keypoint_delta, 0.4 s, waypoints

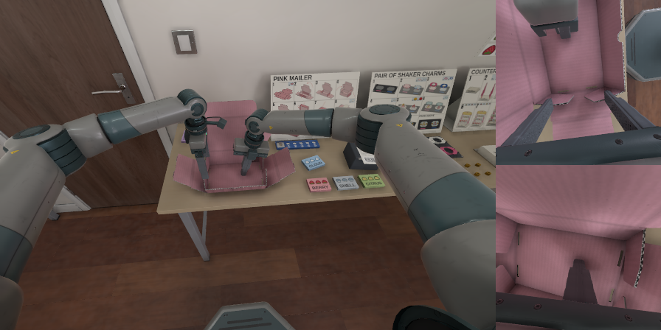R -18 643 537, -21 98 -2, 97 21 9, 0. L -164 570 514, 0 100 -2, 10 -2 -99, 105. Base. Head -5 48. Camera 658, 0 74 67, 100 0 0

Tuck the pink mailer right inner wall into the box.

R500516499496499499504501500 L503519498495503546504498461 B500500500
